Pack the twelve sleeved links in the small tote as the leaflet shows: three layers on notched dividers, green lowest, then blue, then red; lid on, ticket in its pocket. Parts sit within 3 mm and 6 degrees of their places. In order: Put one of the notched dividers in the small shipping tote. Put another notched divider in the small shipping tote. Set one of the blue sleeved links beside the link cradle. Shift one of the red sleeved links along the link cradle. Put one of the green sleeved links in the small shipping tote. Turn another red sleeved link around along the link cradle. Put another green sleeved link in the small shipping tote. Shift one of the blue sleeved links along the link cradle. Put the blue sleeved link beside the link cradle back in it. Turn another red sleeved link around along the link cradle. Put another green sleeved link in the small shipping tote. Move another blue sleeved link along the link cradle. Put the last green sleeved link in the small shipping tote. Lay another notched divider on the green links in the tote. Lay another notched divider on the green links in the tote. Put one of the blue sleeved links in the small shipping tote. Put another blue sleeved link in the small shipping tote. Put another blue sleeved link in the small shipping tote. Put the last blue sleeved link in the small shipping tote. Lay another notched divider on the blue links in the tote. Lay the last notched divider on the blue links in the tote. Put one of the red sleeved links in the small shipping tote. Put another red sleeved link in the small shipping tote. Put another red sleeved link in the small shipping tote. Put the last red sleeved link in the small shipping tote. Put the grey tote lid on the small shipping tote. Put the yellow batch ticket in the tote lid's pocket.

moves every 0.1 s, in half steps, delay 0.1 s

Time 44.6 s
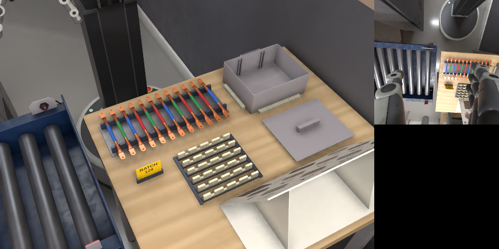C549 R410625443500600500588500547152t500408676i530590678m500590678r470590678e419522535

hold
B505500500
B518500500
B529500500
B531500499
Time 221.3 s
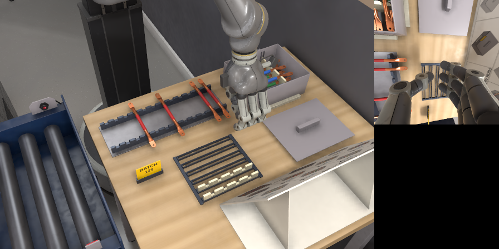C549 R536688417508598484544482412013t500481676i530517678m500517678r470517678e477553480

R456540394496500499500
R460546406
R468548423496500499500
R478542451
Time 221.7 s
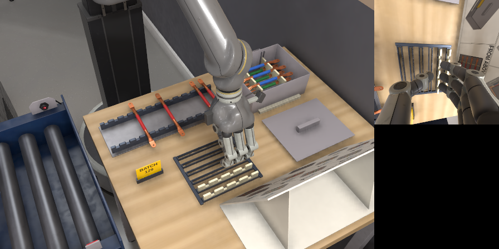C549 R527697395509598483544481412013t500481676i530517678m500517678r470517678e472566468

R491532476
R498516493
hold
hold
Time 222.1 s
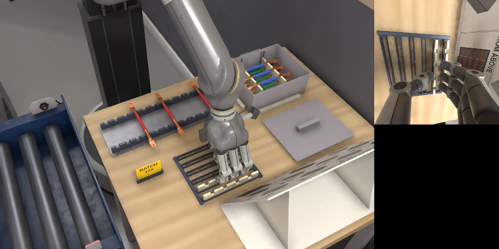C549 R524703390509598482544480412013t500481676i530517678m500517678r470517678e471574463

hold
R502510501
R502518501
R500522500
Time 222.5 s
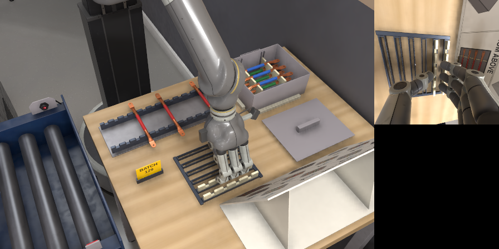C549 R525705390509598482544480413013t500481676i530517678m500517678r470517678e471574463

R500522500
R499522502
R500518500
R500510500
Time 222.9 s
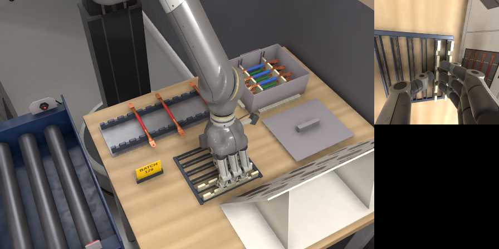C549 R525709390509598482544480413012t500481676i530517678m500517678r470517678e472577462

hold
Rt500502501i500496500m500495500r500495500
Rt500503501i500495500
Rt500503501m500495500r500495500
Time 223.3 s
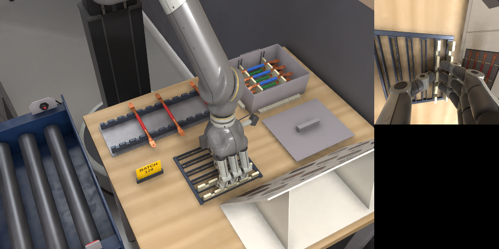C549 R525710390509598482544479413008t500484675i530515678m500515678r470515678e472578462

Rt500504501i500495500m500494500r500494500
Rt500499500i500495500m500498500r500499500
Rt500503499i500498499m500498499r500498499
Rt500510495i500496498m500495497r500495497
